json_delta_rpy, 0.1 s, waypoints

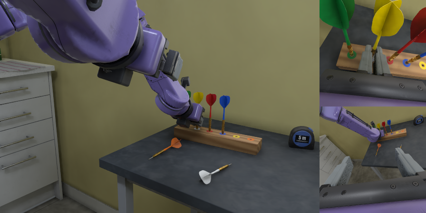R 409 41 325, 31 90 -30, 89 -38 -24, 94. L 618 513 63, 52 65 -56, 78 -63 0, 10. Camera 376 -428 384, 12 96 -27, 99 -12 0

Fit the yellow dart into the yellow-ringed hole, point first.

{"right": {"position": {"x": -0.2, "y": 0.0, "z": 0.1}}, "left": {"position": {"x": -0.1, "y": -0.1, "z": 0.0}, "rotation": {"roll": -0.2, "pitch": 0.0, "yaw": 0.1}, "grip": 0.00}}
